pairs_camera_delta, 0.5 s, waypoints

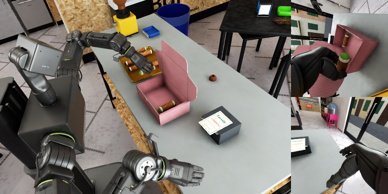R 126 222 682, 28 26 92, 93 16 -33, 81, tips 13 -10 103, 18 89 104, 3 90 105, -11 90 102, -24 88 86. L 11 -140 1114, 62 33 71, -44 -60 67, 25, tips 12 -19 105, 17 -56 105, 3 -56 105, -11 -51 102, -24 -52 92. Base. Camera 812, -13 -70 -70

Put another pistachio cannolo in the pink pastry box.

R: position x=+0 y=+1 z=-1 rotation rx=+0.1 ry=+0.0 rz=+0.0 thumb thumb_x=+0 thumb_y=+0 thumb_z=+0 index index_x=+0 index_y=+0 index_z=+0 middle middle_x=+0 middle_y=+0 middle_z=+0 ring ring_x=+0 ring_y=+0 ring_z=+0 little little_x=+0 little_y=+0 little_z=+0 | L: position x=+58 y=+84 z=-87 rotation rx=-0.6 ry=-0.3 rz=+0.2 grip=-15 thumb thumb_x=-1 thumb_y=-8 thumb_z=-1 index index_x=+0 index_y=+4 index_z=-1 middle middle_x=+0 middle_y=+3 middle_z=-1 ring ring_x=+0 ring_y=+1 ring_z=+0 little little_x=+0 little_y=-1 little_z=+0 | base forward=+0 left=+0 turn_left=+0.0
